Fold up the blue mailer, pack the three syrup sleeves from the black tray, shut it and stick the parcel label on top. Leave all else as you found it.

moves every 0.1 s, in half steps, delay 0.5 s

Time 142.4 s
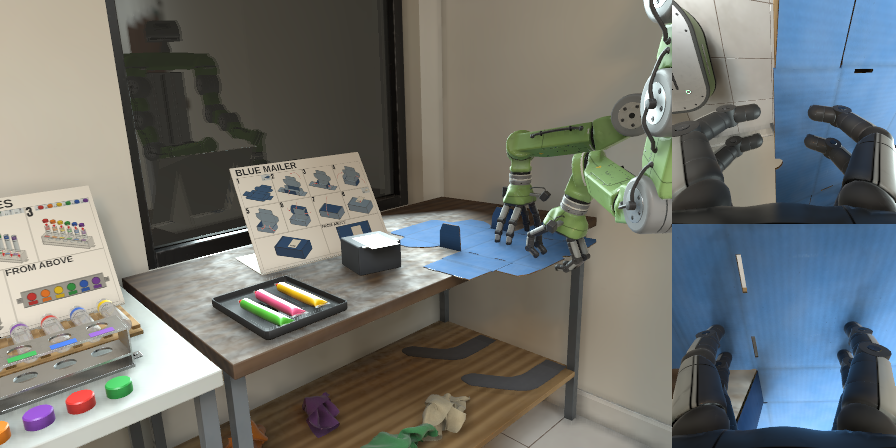C514 R628600603499600501421500438126t518426646i518575646m482575646r482425647e675516546 L626604546476593528442464573046t519531630i518469630m482469630r482531631e633548453

L490476515478500482500
Rm500498501r500502500 L491460517475500480500
Ri500496502r500502501 L489450520477500483500i500501500m500501500
Rt500501501 L480442530485500490500
Rt500502501m500497502 L472442539493500495500i500503499m500503499
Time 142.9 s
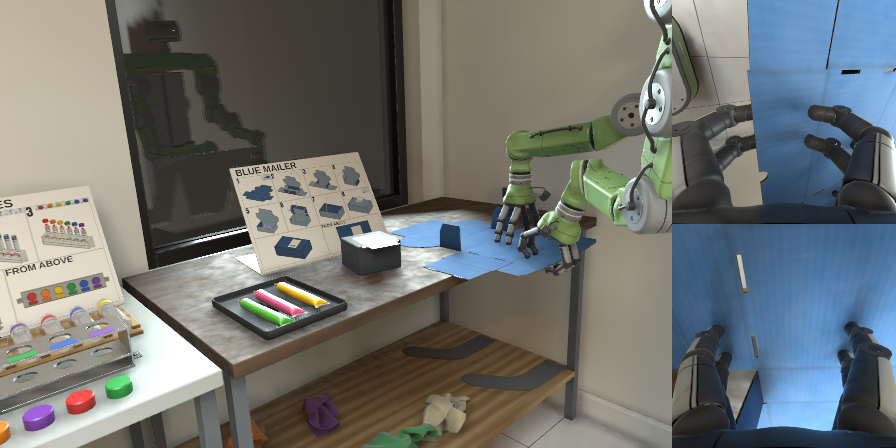C514 R628600603500600501421500438126t519426646i518575646m482575646r482425646e674516546 L622605551474591533444458571046t519531630i518469630m482469630r482531631e632548455

Ri500495502 L463452549496500498500i500504499m500504499
L460464555496500498500
L456480560i500505498m500505498
Ri500494503r500502501 L455496563i500506498
Rm500496502 L454516561497500499500m500506498
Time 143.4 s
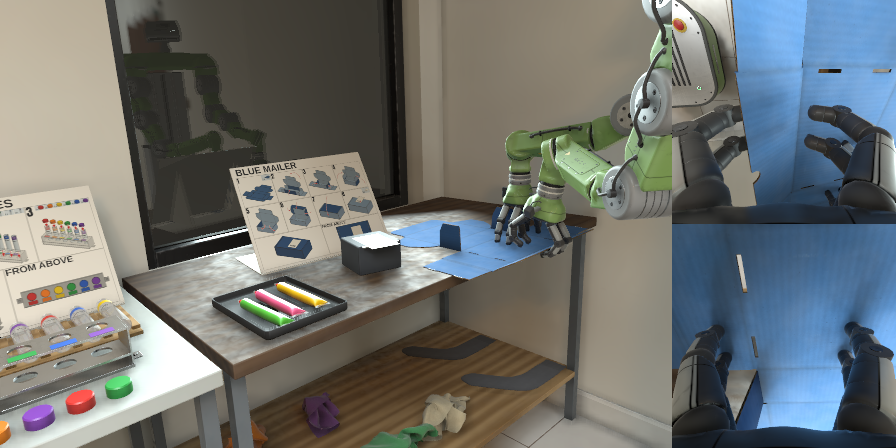C514 R628600603500600501421500438126t519426646i518575646m482575646r482425646e674516546 L619596554486598517440478577049t519531630i518466632m482466631r482531631e631544468

L459526553496500498500i500506498
L473526537
Ri500493503 L486516520
Rm500496501 L494510510
Rt500503501m500496501r500503501 L496510509500498500500i500505500m500505500
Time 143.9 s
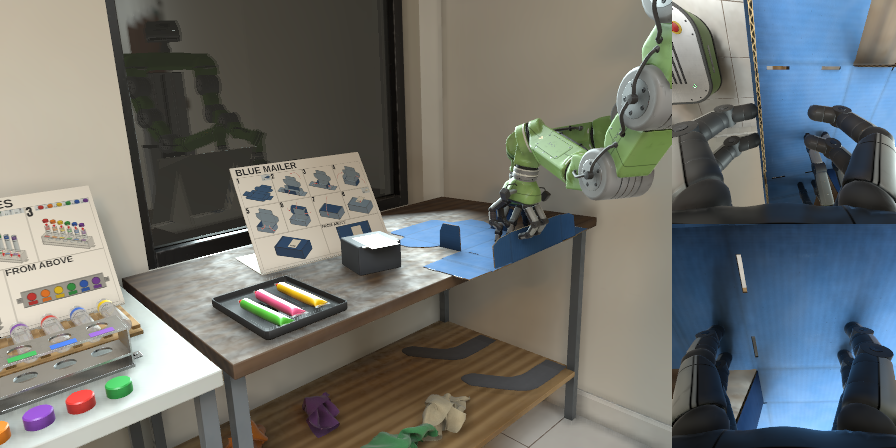C514 R628600603500600501421500438126t518425646i518575646m482575646r482426646e675517546 L609589567488598514439481577048t519531630i518467631m482467631r482531631e626537483

Rt500503501 L496512509i500506500m500506500
hold
Ri500493502 L495512507i500506501m500507501
Ri500492502
L496512509500500500500i500507501
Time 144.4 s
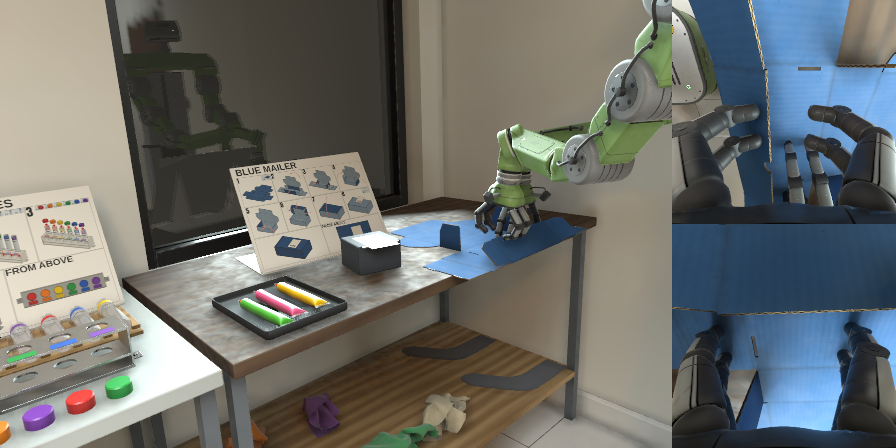C514 R628600603499600501421500438126t518425646i518575646m482574647r482426647e674516546 L604592574489599512439484578047t519531630i518468629m482467630r482531631e623532491

Rt500504502i500492503 L496514509
Rm500496502 Lm500508500
R513544490496498498500 L499512505
Ri500491504 L508500491504498502500i500508500m500509500
Rt500505502m500495502 L522486474505498504500i500508500
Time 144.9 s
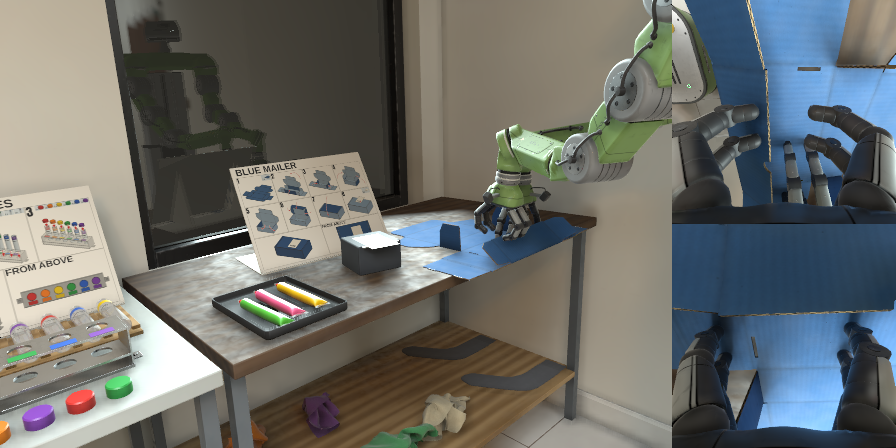C514 R628600603499600501421500439126t518425646i518575646m482574646r482426646e674516546 L604592574490599512439484577048t519531630i518467630m482467630r482531631e623532492

L534484459505500504500
R512544489i500490504 L540490454i500502500
L543504450501500502500i500499500m500501500
Rr500504502 L536506450i500498500m500499500
Ri500489504 L507482440494500497500i500495500m500497500
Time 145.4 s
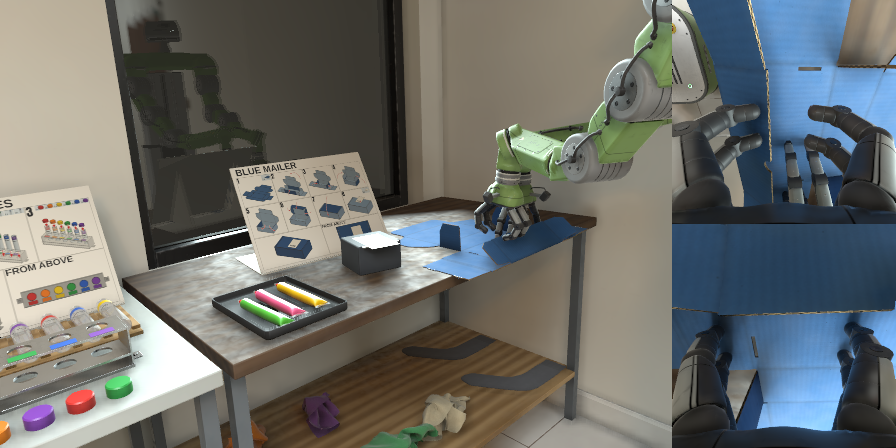C514 R628600603500600501421500438126t518426646i518575646m482575646r482426646e674516546 L604592573490599512439484577045t519531630i518470631m482469631r482531631e623533491

Rm500494502 L475452432487500489500i500495500m500495500
Rr500504501 L463452420483500487500m500495500
L469470405480500486500
L479488395479500487500m500498500
Ri500488504 L486498391479500487500
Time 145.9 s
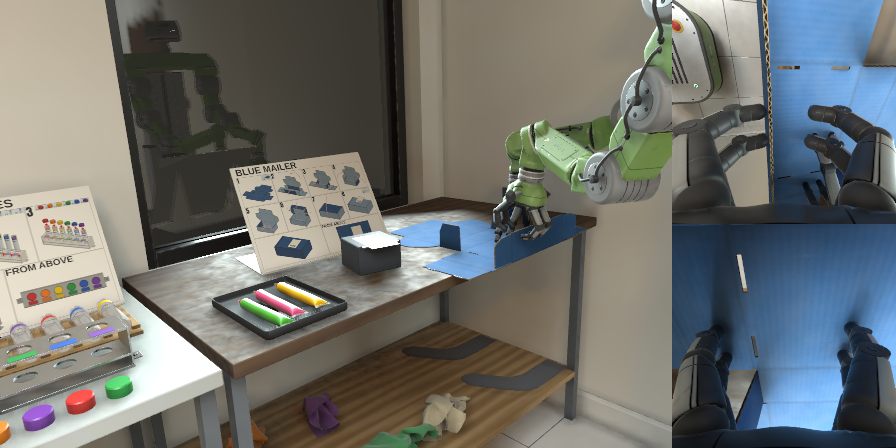C514 R628600603500600501421500438126t519425646i518575646m482575646r482426646e674516546 L614589562488598515439480577041t519531630i518474631m482475631r482531631e628540477

Rt499506502 L488506391479500484500
Rm500494502r500504502 L490514398479500484500
L495542427480500486500
Ri500488504 L501572462482500489500
Rr500505502 L504586491486500492500
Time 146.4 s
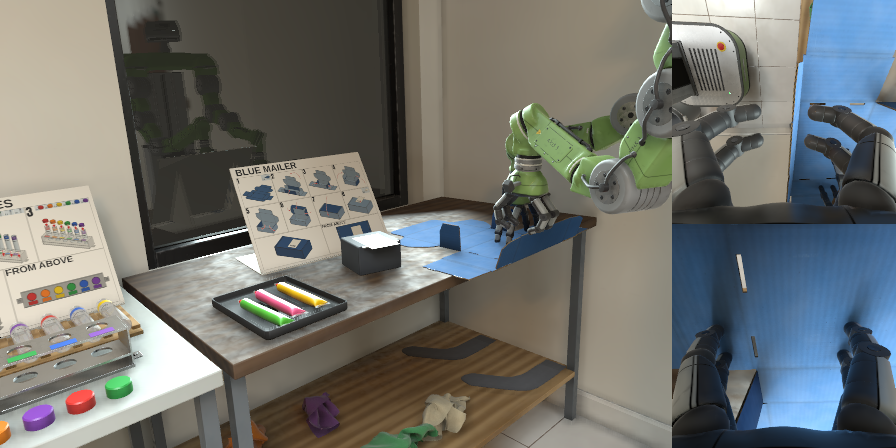C514 R628600603500600501421500438126t519425646i518575646m482574646r482426646e674516546 L608580538498600503438496578046t519531630i518469631m482469631r482531631e626541466

L505580504490500494500
Rt500507503 L504554507494500497500
Ri500487504 L501528506496500498500
Rr500505502 L501510506
Rt499508502 L500504504
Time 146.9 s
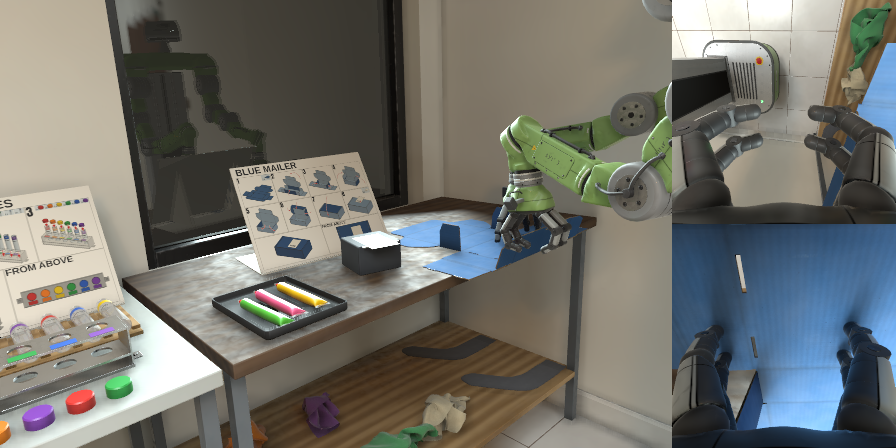C514 R628600603499600501421500438126t518425646i518575646m482574646r482425646e674516546 L606588516510599488438516577046t519531630i518469631m482469631r482531631e627542454

hold
Rt499508503
Ri500486505m500494503r500506502
hold
Rt499509503 L499502505
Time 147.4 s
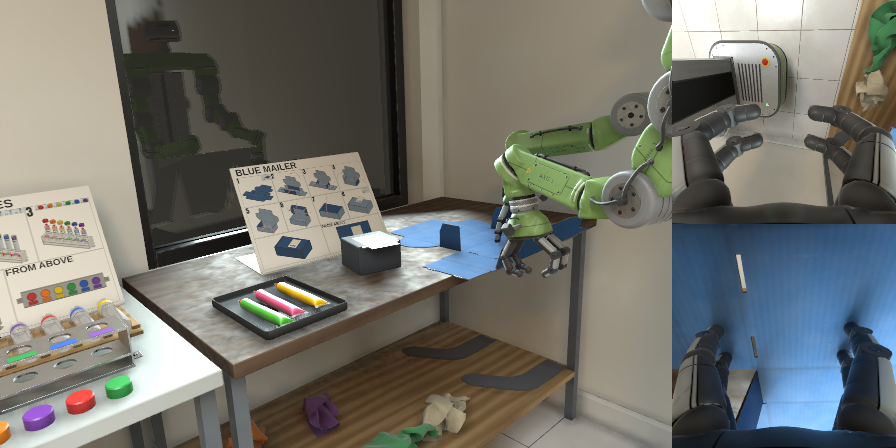C514 R628600603499600501421500438126t519425646i518575646m482574646r482425646e674516546 L607600516514597482439523576046t519531630i518469631m482469631r482531631e626545457

L496502509
L496502509
Ri500485505
Rm500493502 L500504504
hold
Ri500484505r500505502
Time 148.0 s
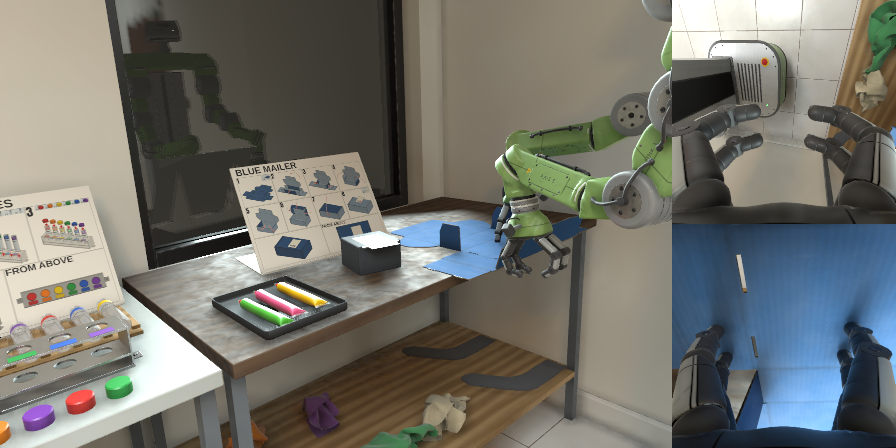C514 R628600603499600501421500438126t518425646i518575646m482574647r482426647e675516546 L607600516514597482439522576046t519531630i518469631m482469631r482531631e626545456

L487502514501502502500
L465504532502502503500
L452504548506500506500
Rt500510504m500493503 L454502561509500508500
Ri500484506 L467500567513500511500
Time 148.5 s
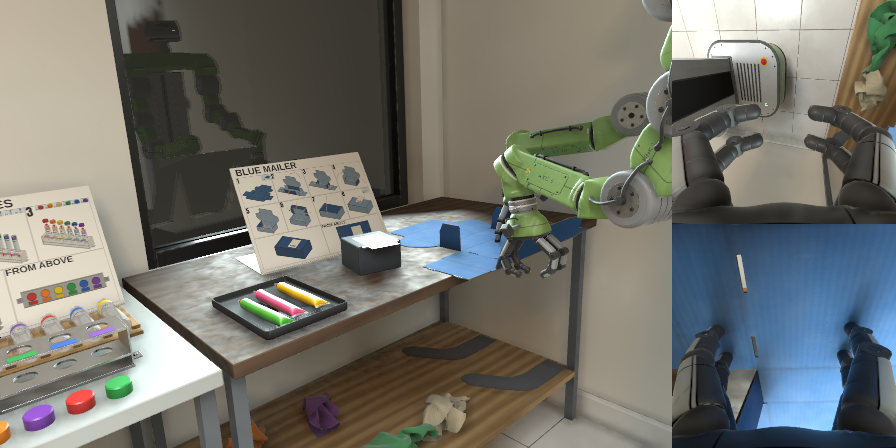C514 R628600603499600501421500438126t518425646i518575646m482574646r482426647e675516546 L607600517514597482439522576046t519531630i518469631m482469631r482531631e626545457

Ri500483506 L482498573516500512500
L494496575516500512500r500501500
Rt499510503i500483505 L507494577513500511500
L517490573509500508500
L523484572507500505500r500501500
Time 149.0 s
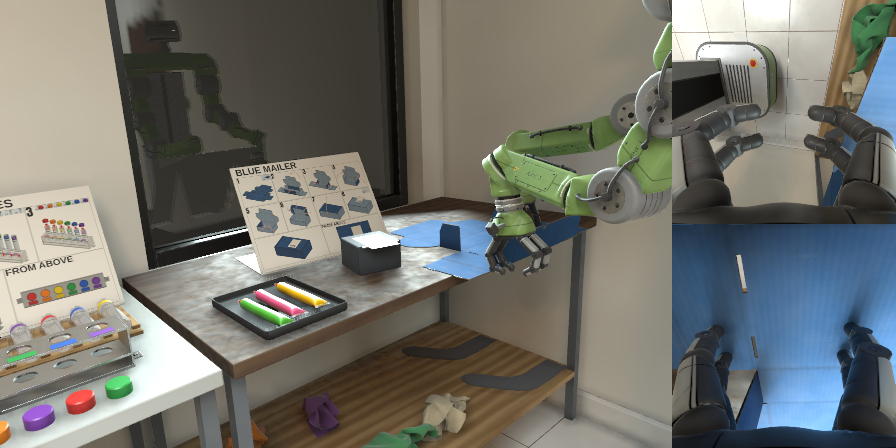C514 R628600603500600501421500438126t518425646i518575646m482574646r482426646e674516546 L599601525510599486439517577046t519531630i518469631m482469631r482531631e622544464

L532484567
L544484560
L539488544501500502500r500501500
Rt499511503 L520494523
Ri500482505 L505500509
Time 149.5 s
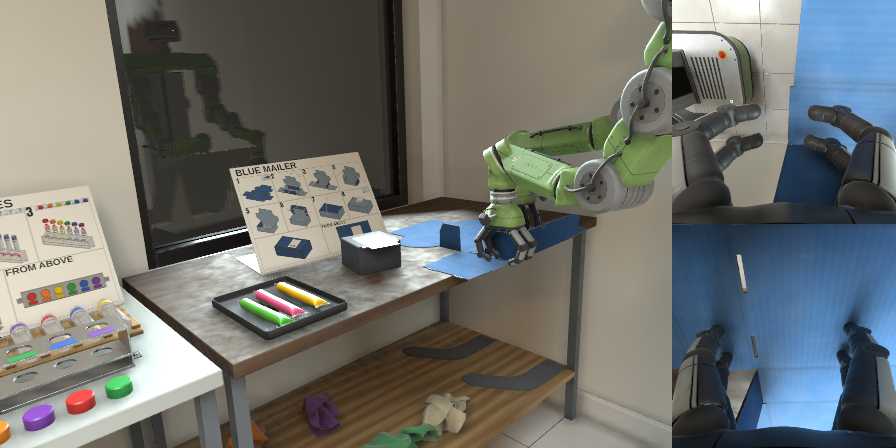C514 R628600603500600501421500438126t519425646i518575647m482574647r482426647e674516546 L598599544501600498438502579046t519531630i518469631m482469631r482531631e621541473

hold
Rt499511504 Lr500499500
L503502505t500493500i500499500m500501500r500499500
L507500508t500487500i500499500m500501500r500499500
Rt499512504 L509500508t500487500i500501500m500499500
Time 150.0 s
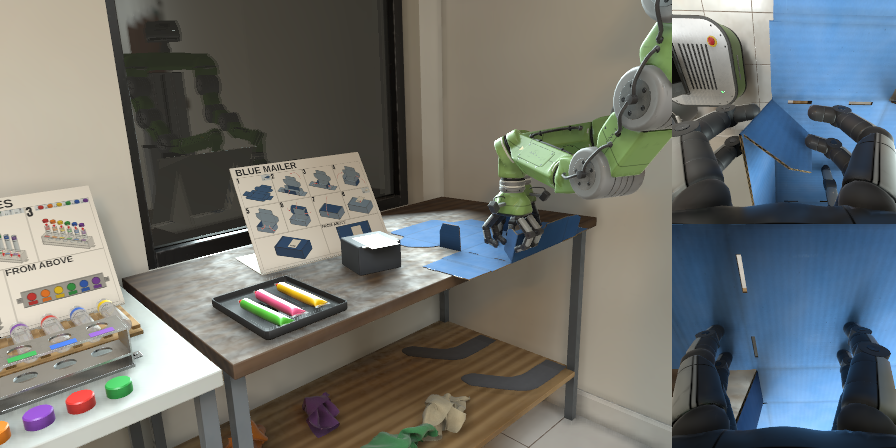C514 R628600603499600501421500438126t518425646i518575646m482574647r482426647e674516546 L606596556499600500438500579047t519531630i518468631m482468631r482532631e623537482

Ri500481505 L508500507t500491500i500501500m500499500
L507500505t500505500i500504499m500503499r500497499
L505500501t500501497i500514495m500514495r500487495
Ri500481506 L503500498t500494494i500524489m500525489r500476489
Rm500492502 L502500499t500485491i500529484m500529484r500471484
Rt499513504 L502500499t500488494i500521489m500521489r500480490
